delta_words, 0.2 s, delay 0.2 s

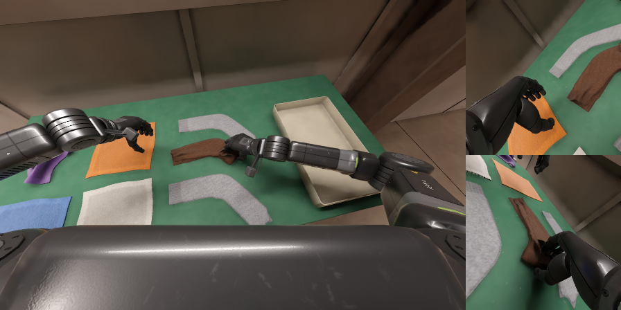R 5 565 315, -18 98 13, -78 -22 59, 36, tips 15 23 124, 21 73 125, 4 74 125, -12 71 121, -28 73 109. L -308 456 306, 0 100 0, -10 0 -100, 55, tips 15 -12 124, 21 -82 125, 4 -82 125, -13 -82 122, -28 -85 110. Base. Head 0 60. Camera 1406, 0 88 48, 100 0 0

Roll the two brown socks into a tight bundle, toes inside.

R left 4 down 1 away 3 tipaway 1 tipleft 2 close 36t502527492i500485497m500491498r500496500l500495500 L right 0 open 1t500500500i500500500m500500500r500500500l500500500 B500500500
